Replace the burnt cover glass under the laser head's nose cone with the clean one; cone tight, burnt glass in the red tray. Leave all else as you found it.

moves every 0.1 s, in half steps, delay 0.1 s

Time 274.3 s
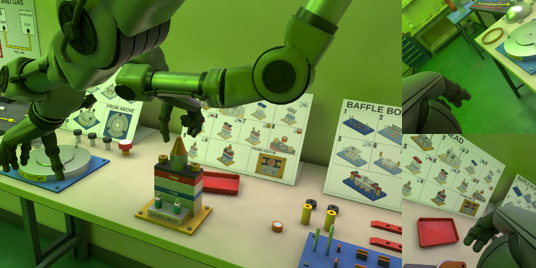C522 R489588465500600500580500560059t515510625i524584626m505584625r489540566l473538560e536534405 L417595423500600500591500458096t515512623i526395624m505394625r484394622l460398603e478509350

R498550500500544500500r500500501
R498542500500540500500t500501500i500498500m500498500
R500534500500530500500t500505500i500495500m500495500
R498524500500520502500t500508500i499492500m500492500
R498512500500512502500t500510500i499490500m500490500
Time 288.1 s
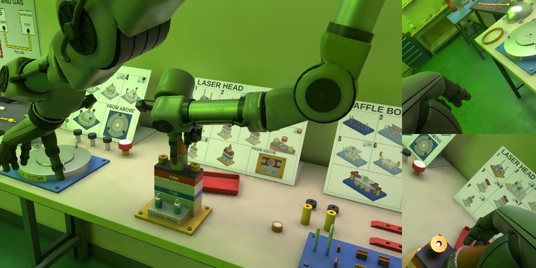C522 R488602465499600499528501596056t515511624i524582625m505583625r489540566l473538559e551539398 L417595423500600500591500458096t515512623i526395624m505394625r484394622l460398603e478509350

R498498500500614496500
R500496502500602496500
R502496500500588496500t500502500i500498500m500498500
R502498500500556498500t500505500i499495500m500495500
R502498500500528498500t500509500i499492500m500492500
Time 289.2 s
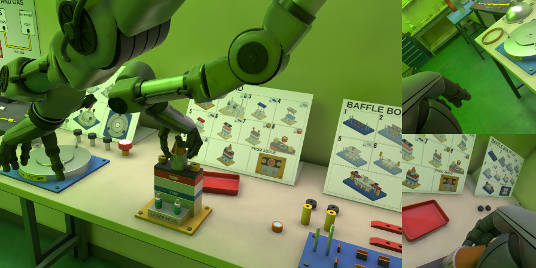C522 R489602465500600500597500524039t515520624i523575625m505574625r489540565l473538559e526529414 L417595423500600500591500458096t515512623i526395624m505394625r484394622l460398603e478509350

R498500500500466500500r500500497l500500498
R500500500500438500500t504532489i498480495m500482494r500500497l500500498
R500500500500414500500t504530491i498481496m500483495l500500498
R500500500500398502500t504528492i499483496m500484495r500500497l500500498
R498500500500392502500t503526493i499485497m500486496l500501498
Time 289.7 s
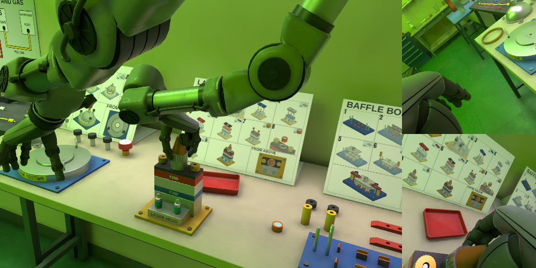C522 R489602465500600499579500561037t514522624i523574625m505573625r489540561l473538555e535534406 L417595423500600500591500458096t515512623i526395624m505394625r484394622l460398603e478509350

R498500500502388502500t503522494i499487497m500489496r500501497l500501498
R498500500502386502500t502520495i499488498m500490497l500501498
R498500500500388502500t503518496i499489498r500501498l500501498
R496500500500386502500t503517496m500491497r500501499
R496500500500390502500t503518496r500501499l500501499
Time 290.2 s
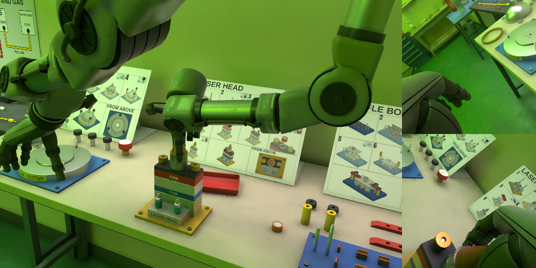C522 R489602465501600499492501600038t514521624i523574625m505573625r488541557l472539552e559541397 L417595423500600500591500458096t515512623i526395624m505394625r484394622l460398603e478509350

R498500498500388502500t503521495i499489498m500490497r500501499
R498500498500388502500t504523494i499488497m500489497
R498500498500388502500t504524494
R496498498500388502500
R496498498498388500500t504525494i499488498
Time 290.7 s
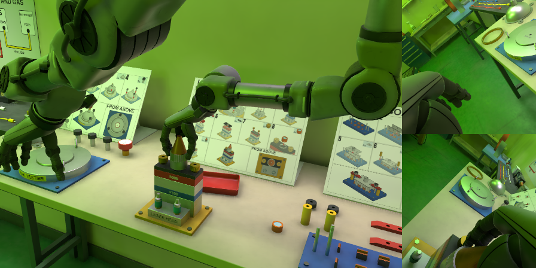C522 R489602465501600501408500540037t514520624i523573625m505572625r488543555l472540551e576540408 L417595423500600500591500458096t515512623i526395624m505394625r484394622l460398603e478509350

R496500498498386500500
R498500498496386500500
R498498496496386500500t503524494i499489498m500491497
R498500496496386500500t502523495
R498500496498388500500
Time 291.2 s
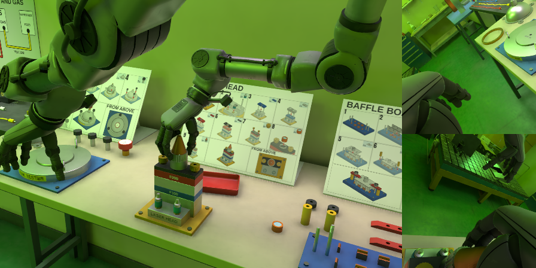C522 R489601465501600502412501452037t516520624i523573625m505572625r488543555l472540551e571535431 L417595423500600500591500458096t515512623i526395624m505394625r484394622l460398603e478509349

R498500498498390500500t502521495i499490498m500493498
R498500498498390498500i499491498
R500500498498390496500t501520495
R500498496498396496500t500521495i499489498m500492498
R500498496500412496500t500517496i499491498m500493498
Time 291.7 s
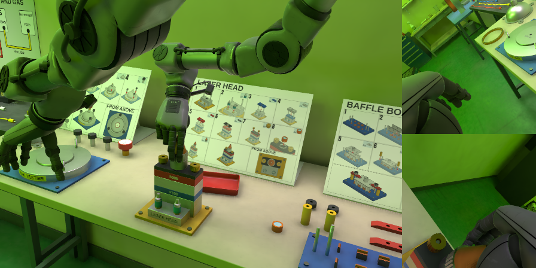C522 R488601465498600500502500400038t517521624i523574625m505572625r488543555l472540551e542528438 L417595423500600500591500458096t515512623i526395624m505394625r484394622l460398603e478509350

R500498496500444496500t500505499i500497499m500497499
R500498496500472496500t500499500i500501500m500499500
R500498498500506498500m500501500
R500500498500532498500t500499500
R504502500500562498500i500501500m500502500
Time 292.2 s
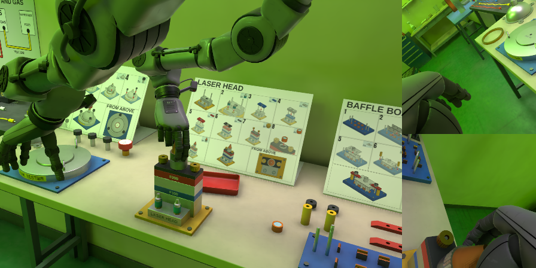C522 R488601465499600500529500404041t516518624i523576625m505573625r488543555l472540551e529522436 L417594423500600500591500458096t515512623i526395624m505394625r484394622l460398603e478509350

R504502500500586498500t501498500i500503500m500503500
R504502500500602498500t500494500i501506500m500507500r500499503l500499502
R502500498498610500500t499493500i501506500m500507500r500499505l500499504
R502500498498614502500t499496500r500499505l500499504
R504500498500612502500t499499500i500501500r500499506l500499505
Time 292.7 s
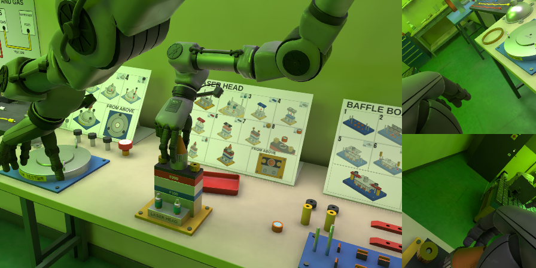C522 R488601465500600501449501414055t516512624i524582625m505581625r488542559l473539554e552531437 L417594423500600500591500458096t515512623i526395624m505394625r484394622l460398603e478509350

R502502498500610502500m500501500r500499505l500499504
R502502498500610502500r500499504l500499503
R502502500500612502500l500499502
R500500498500612502500
R500500498500614502500
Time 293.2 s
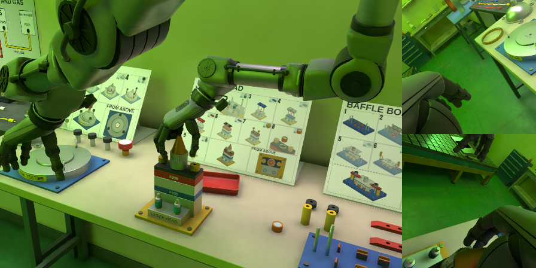C522 R488601465501600500400501496056t515511624i524582625m505582625r489540565l473537559e576537425 L417595423500600500591500458096t515512623i526395624m505394625r484394622l460398603e478509350

R500500500502612500500
R500502500502612498500
R498502498502614498500
R498500498504614498500
R498500498504614498500
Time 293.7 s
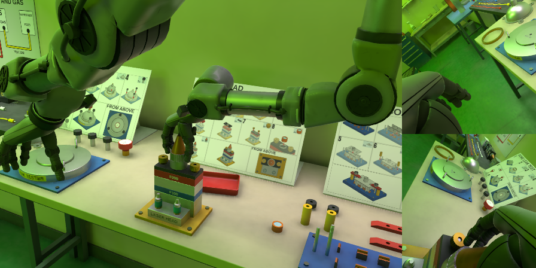C522 R489601465500600498434502575056t515511624i524582625m505582625r489540566l473537559e571541402 L417595423500600500591500458096t515512623i526395624m505394625r484394622l460398603e478509350

R500500500504612498500
R500500500502614498500
R498500500502614498500
R498498502502614498500
R498498500500612496500
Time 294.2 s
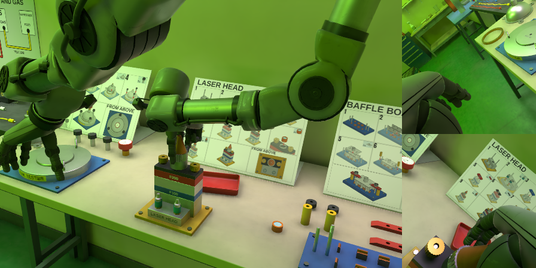C522 R488602465499600499538501593056t515511624i524582625m505582625r489540566l473537559e550539398 L417595423500600500591500458096t515512623i526395624m505394625r484394622l460398603e478509350

R500498500500612496500
R500496500500604496500
R502496500500586496500t500502500i500498500m500498500
R502498500498556496500t500506500i500495500m500495500
R502498500498530498500t500509500i499492500m500492500
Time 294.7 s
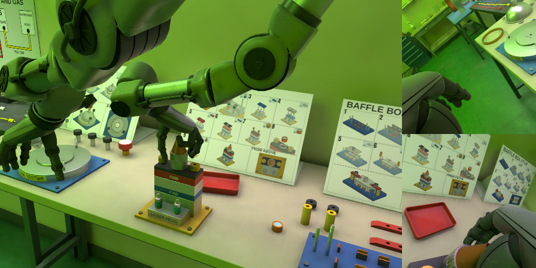C522 R488601465499600500595501531053t515512624i524581625m505581625r489540566l473537559e529531411 L417595423500600500591500458096t515512623i526395624m505394625r484394622l460398603e478509350

Rt500510500m500495500
Rt500504500i500498500m500495500
Rt500499500i500499500m500499500
R500500500t501512498i499492499m500493498r500500499l500500499
R500500500500498500500t502526493i499486497m500487496r500500497l500500497
R500500500500484500500t503534489i499482496m500483494
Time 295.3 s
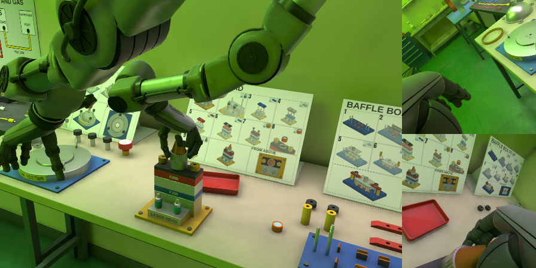C522 R488601465500600499597500524040t515520624i523576626m505574625r489540565l473537559e526529414 L417595423500600500591500458096t515512623i526395624m505394625r484394622l460398603e478509350

R500500500502466500500t503532489r500500497l500500497
R498500500502438500500i498481495m500483494r500500497l500500498
R498498500500414500500t503530491i499482496m500484495l500500498
R500498500500398500500t503527492i499483496m500485495r500500497l500501498
R498498500500390502500t503524493i499485497m500487496l500501498
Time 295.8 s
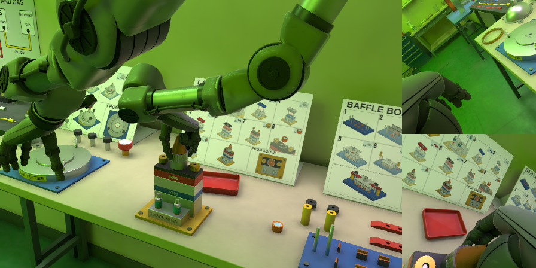C522 R489601465500600499580500560037t514522624i523575625m505573625r489540560l473537555e534534407 L417595423500600500591500458096t515512623i526395624m505394625r484394622l460398603e478509350

R498498500502392502500t503521495i499487498m500488497r500501497l500501498
R498498500502392502500t503519495i499488498m500489497l500501498
R498498500500388502500t503518496m500490497
R496498500500392502500t503517496i499489498r500501499l500501499
R496496500500390502500l500501499
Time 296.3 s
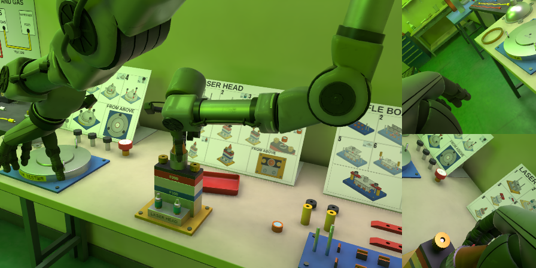C522 R489601465501600499484501599038t515521624i523575626m505574625r488541557l472539552e558541397 L417595423500600500591500458096t515512623i526395624m505394625r484394622l460398603e478509350

R496496500500390502500t503518496r500502499
R496496500500390502500t503520495i499488498
R496496498500392502500
R496496498500390502500
R496496498498388502500
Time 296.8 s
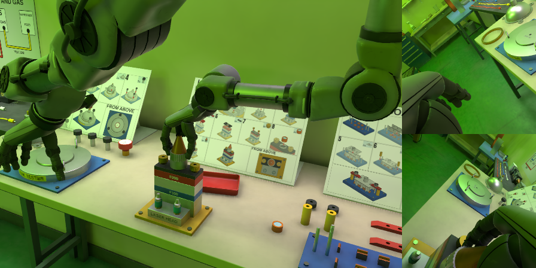C522 R489601465501600501414501551038t514520624i523574626m505573625r488543556l472540551e575541408 L417595423500600500591500458096t515512623i526395624m505394625r484394622l460398603e478509350

R496496498498388500500
R496496498498390500500
R496496496496390500500
R498496496496390500500t503520496i499491498m500492498
R498496496496388500500
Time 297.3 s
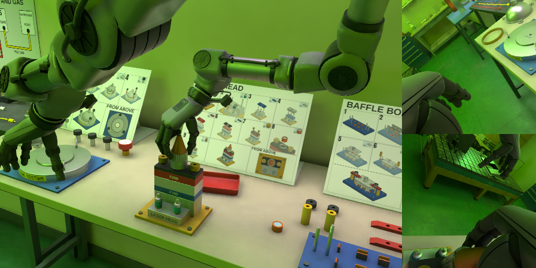C522 R489601465501600502410501457038t515520624i523573626m505572625r488543556l472540551e572535431 L417595423500600500591500458096t515512623i526395624m505394625r484394622l460398603e478509349

R498498498498390500500
R498498498498388498500
R500498496498390498500t501519496m500494498
R500496496498402496500
R500496496500412496500
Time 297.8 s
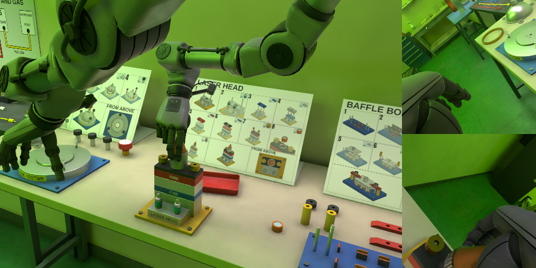C522 R488601465498600500495500400038t517520625i523574626m505572625r488543556l472540551e544528438 L417595423500600500591500458096t515512623i526395624m505394625r484394622l460398603e478509349

R500492496500434496500
R500490498500458496500
R500490498500480496500t499519496
hold
hold
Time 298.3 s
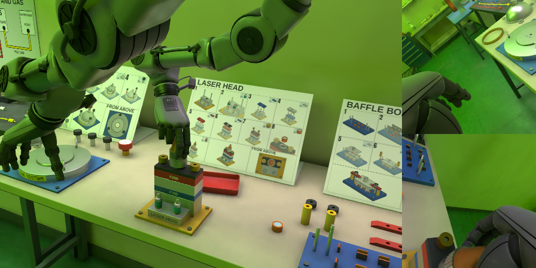C522 R488599465499600499536500407038t515520625i523574626m505573625r488543556l472540551e529522436 L417594423500600500591500458096t515512623i526395624m505394625r484394622l460398603e478509350

Rt502518496
R500496500m500492498
R506482504500506500500
R516470512500518500500
R546474526500542500500
R570488536500566500500
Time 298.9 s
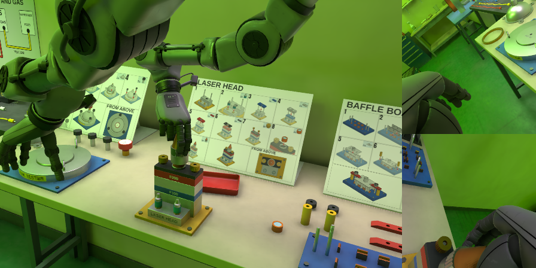C522 R490596465500600500531500405038t515520624i523574626m505573626r488543556l472540551e533525436 L417595423500600500591500458096t515512623i526395624m505394625r484394622l460398603e478509349

R582502532500580500500
R572510518500584500500
R562516500498586500500
R558520488498588502500
R552526476498588502500
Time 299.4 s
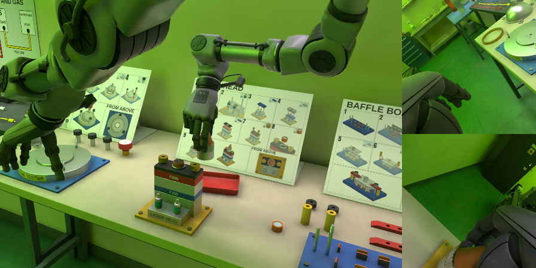C522 R507597471501600501465501406038t515520624i523574626m505573626r488543556l472540551e570529444 L417595423500600500591500458096t515512623i526395624m505394625r484394622l460398603e478509349

R546530468498588502500
R540538462500588502500
R538544458500588502500
R532552458500586502500
R526558466502582502500
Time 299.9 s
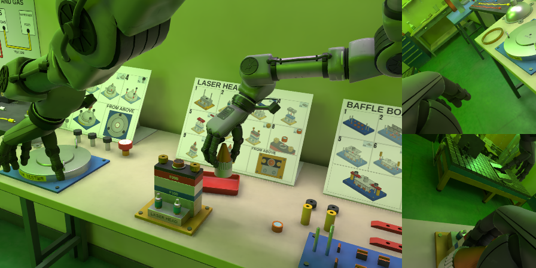C522 R519606463501600500409501458038t515520624i523574626m505573626r488543556l472540551e601527435 L417595423500600500591500458096t515512623i526395624m505394625r484394622l460398603e478509350

R516556476502566502500
R508546488502546502500
R502526498502524500500
R500510500
R498500502502502500500
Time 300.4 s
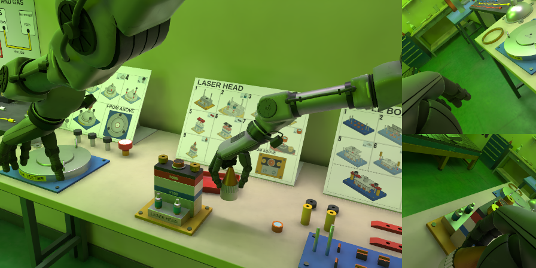C522 R522618457500600499400500507038t515520624i523574626m505573626r488543556l472540551e605531416 L417595423500600500591500458096t515512623i526395624m505394625r484394622l460398603e478509350

R500498500
hold
R500500500 L500502500
R500510502e500510500 L500510500e500510500
R500526502e500526500 L500526500e502528500
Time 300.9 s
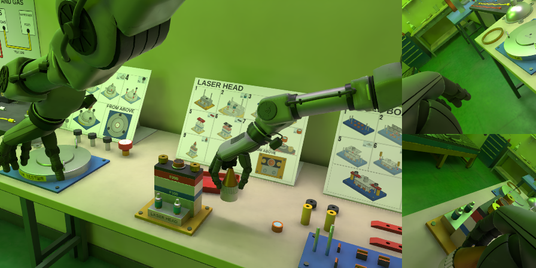C522 R522618457500600500400500508038t515520624i523574626m505573626r488543556l472540551e604532416 L417595423500600500591500458096t515512623i526395624m505394625r484394622l460398603e478509350

R500540500e500540500 L502544500e494532502
R500546500e498546500 L500550500e484524506
R500544500e500544500 L496544502e488528504
R500534500e506540500 L498534502e514558494
R502516500e504524500 L502518500e518548494
